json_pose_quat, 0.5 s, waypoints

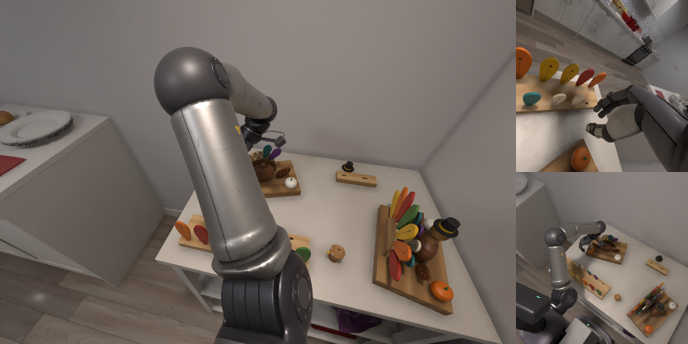R 211 -472 1025, -5 8 -100, 74 67 2, 19, tips 12 24 105, 20 55 105, 5 55 105, -9 34 56. Base. Head -78 45. Camera 67 -82 1454, 15 -69 -71, -98 -21 0
{"arm": {"position": [0.211, -0.472, 1.025], "rotation": [0.038, -0.404, -0.914, -0.027], "gripper": 0.019, "thumb": [0.012, 0.024, 0.105], "index": [0.020, 0.055, 0.105], "middle": [0.005, 0.055, 0.105], "ring": [-0.009, 0.034, 0.056]}, "base": [0.000, 0.000, 0.000], "head": [-1.357, 0.785]}

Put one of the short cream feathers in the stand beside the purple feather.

{"arm": {"position": [0.247, -0.405, 0.998], "rotation": [0.011, -0.095, -0.995, -0.004], "thumb": [0.012, 0.023, 0.105], "middle": [0.005, 0.054, 0.105], "ring": [-0.009, 0.034, 0.055]}}
